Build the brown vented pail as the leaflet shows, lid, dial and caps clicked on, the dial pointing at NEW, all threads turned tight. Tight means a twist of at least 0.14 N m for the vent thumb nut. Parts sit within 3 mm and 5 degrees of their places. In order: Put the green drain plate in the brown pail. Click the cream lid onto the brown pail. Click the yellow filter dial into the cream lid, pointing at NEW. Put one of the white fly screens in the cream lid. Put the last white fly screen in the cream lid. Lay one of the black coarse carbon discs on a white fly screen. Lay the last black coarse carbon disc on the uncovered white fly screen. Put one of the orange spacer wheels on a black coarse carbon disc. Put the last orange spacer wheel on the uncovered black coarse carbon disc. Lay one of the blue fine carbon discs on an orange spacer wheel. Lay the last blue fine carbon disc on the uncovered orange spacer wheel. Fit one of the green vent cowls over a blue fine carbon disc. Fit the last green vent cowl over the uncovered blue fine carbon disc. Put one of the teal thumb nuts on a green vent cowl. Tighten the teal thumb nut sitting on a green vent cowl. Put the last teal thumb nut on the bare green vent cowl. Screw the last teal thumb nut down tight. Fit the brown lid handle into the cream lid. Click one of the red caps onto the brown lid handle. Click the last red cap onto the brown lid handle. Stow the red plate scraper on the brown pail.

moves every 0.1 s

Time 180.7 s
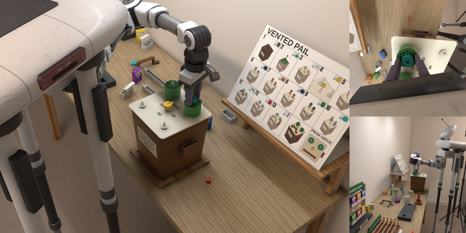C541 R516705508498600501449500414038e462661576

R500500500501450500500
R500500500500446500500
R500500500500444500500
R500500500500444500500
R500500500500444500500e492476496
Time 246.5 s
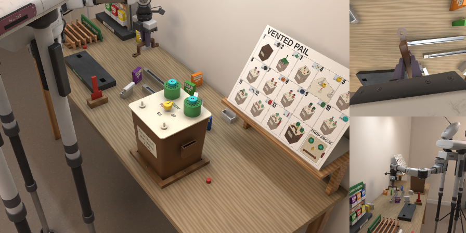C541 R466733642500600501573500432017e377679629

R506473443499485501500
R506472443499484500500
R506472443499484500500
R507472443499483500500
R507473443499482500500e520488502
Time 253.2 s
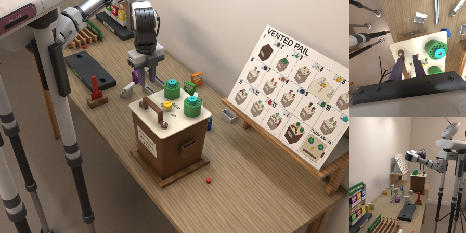C541 R478698523501600500580499560028e448649607

R481508562500500501500
R481512561
R480515560
R479516559501501500500e428511527
R479517559e425508520
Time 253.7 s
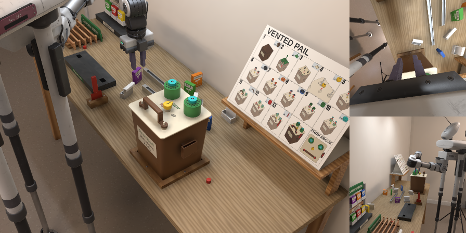C541 R466704556501600500581499559028e413659627

R478517559
R477518558
R477518558500501500500e429513499
R476517558500501500503e431503492
R475517558e438507488
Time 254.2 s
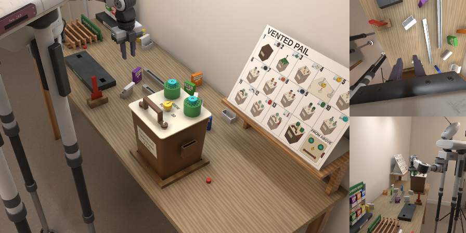C541 R453714587501600500581499558028e374666628

R475517557
R474518557
R473517557
R472517556501501500500
R472517556
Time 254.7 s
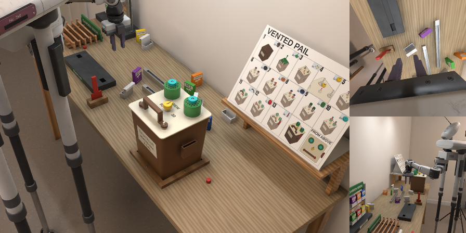C541 R438723617501600500582500558031e348674619

R471518556
R470518555
R470517554500501501500
R469516554e489507492
R469517554e492508494
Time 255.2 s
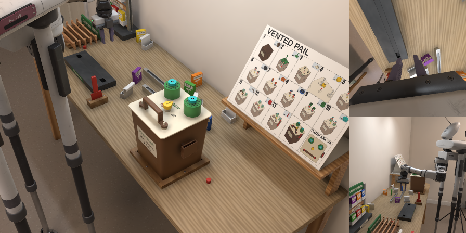C541 R420732646500600499582501557031e338678613

R468518554e494508495
R468517553501501500500e498506498
R467517553e502504501
R466517553e505505503
R466517552e509505506
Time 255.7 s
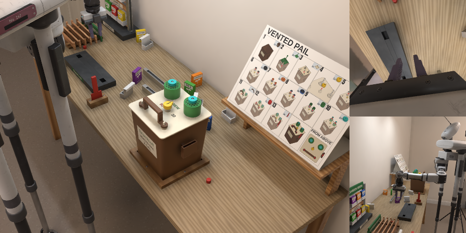C541 R401742675500600499583500556031e338682612

R466517551e513507508
R466517551
R467517549
R469518544501501500500
R478519533
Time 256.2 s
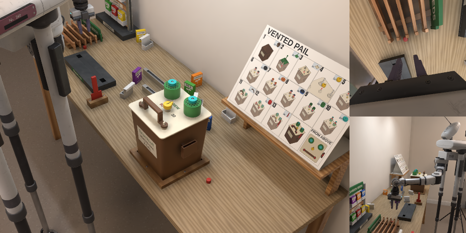C541 R381751700500600499583500556031e348685618

R488520520
R497516510
R501512503
R501508501
R501505500
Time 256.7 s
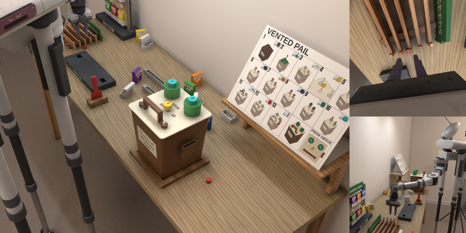C541 R378759705500600500583500555031e353688620

hold
hold
R501500500
hold
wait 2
R502505498503497502500
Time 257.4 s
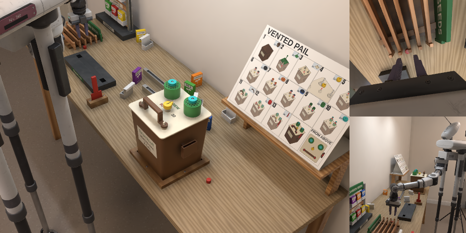C541 R378760705500600500583500556031e353689620

R503512496505495504500
R501520497505496503500
R501524498503498502500
R501528499
R500527500
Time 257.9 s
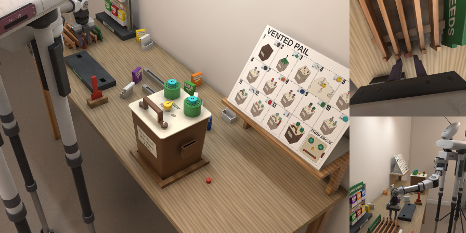C541 R379772704495600506580500560031e351693618

R499522500
R500516500
R500508500
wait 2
R500500500500500500469
hold
